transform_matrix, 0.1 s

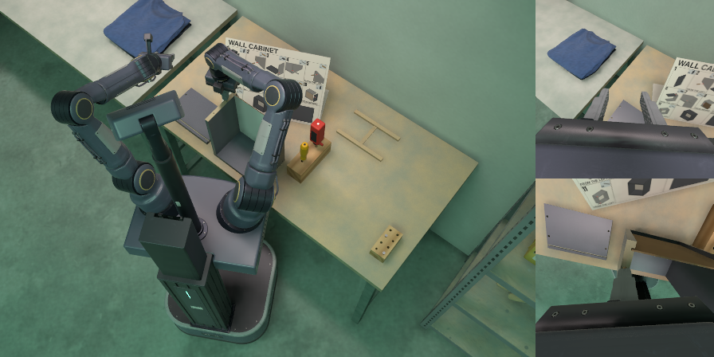R 452 -15 293, 0 0 -100, -20 -98 0, 0. L 534 220 377, 76 2 -64, 3 -100 0, 50. Base. Camera -649 -440 1924, 44 12 -89, 18 -98 -4
right matrix: 0.979 -0.204 0.001 0.452 -0.204 -0.979 0.001 -0.015 0.000 -0.002 -1.000 0.293; gripper: 0.000
left matrix: 0.644 0.026 0.764 0.534 0.016 -1.000 0.021 0.220 0.765 -0.001 -0.644 0.377; gripper: 0.050
base: 0.000 0.000 0.000

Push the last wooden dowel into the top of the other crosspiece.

right matrix: 0.979 -0.204 -0.006 0.452 -0.204 -0.979 -0.003 -0.016 -0.005 0.004 -1.000 0.275
left matrix: 0.645 0.027 0.763 0.535 0.016 -1.000 0.022 0.220 0.764 -0.002 -0.646 0.377
